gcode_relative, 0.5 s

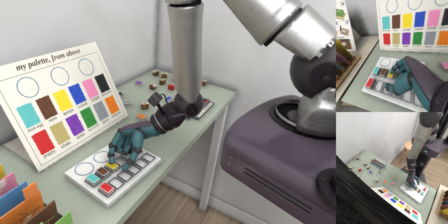R 382 226 41, -20 66 -73, 98 19 -9, 18, tips 15 22 124, 18 67 124, 6 44 74, -10 40 66, -21 39 60. Base. Camera -51 503 496, 60 -62 -50, -69 -72 6

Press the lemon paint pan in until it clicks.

G91 G1 X2.7 Y2.3 Z20.5 A0.0 B0.0 C0.0 S21.9
M100 (index) 0.3 -0.9 0.0
